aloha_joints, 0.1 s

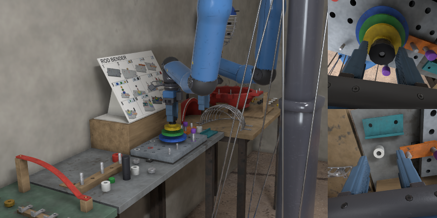R joints 10 -3 106 0 -104 -16, 413 -272 137, 0 0 -100, -11 99 0, 46. L joints -35 11 89 0 -101 -130, 427 -29 136, -1 0 -100, 26 -97 0, 48. Torso joints 823. Base. Camera -472 1233 546, 58 -78 -23, -80 -59 -2
[-0.611, 0.195, 1.560, 0.007, -1.757, -2.271, 0.51, 0.166, -0.044, 1.849, -0.001, -1.808, -0.272, 0.49, 0.823, 0.000, 0.000, 0.000]

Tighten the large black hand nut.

[-0.611, 0.192, 1.562, 0.007, -1.753, -1.804, 0.51, 0.166, -0.044, 1.849, -0.001, -1.808, -0.272, 0.49, 0.823, 0.000, 0.000, 0.000]
